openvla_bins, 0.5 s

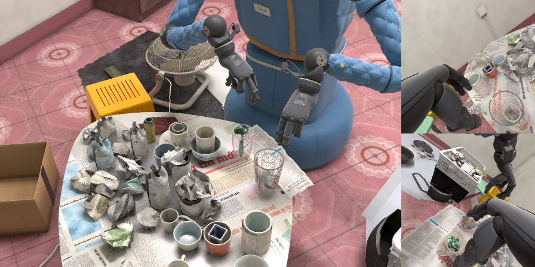R 130 -135 1484, 3 73 68, 66 50 -56, 96, tips 17 -13 122, 29 103 124, 6 107 125, -13 40 67. L 247 6 1326, -4 81 59, 48 -50 72, 52, tips 16 -13 124, 27 -81 125, 6 -81 125, -13 -40 67. Camera 1160, -3 -73 -68

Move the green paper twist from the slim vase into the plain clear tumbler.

done
